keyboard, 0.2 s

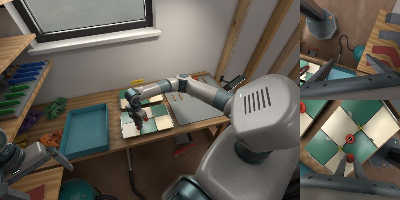R -120 748 523, 0 100 0, 76 0 -65, 27. L -372 502 137, 0 100 0, -76 0 -65, 128. Base. Camera 817, -4 70 71, 100 6 0

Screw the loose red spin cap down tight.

R> z15
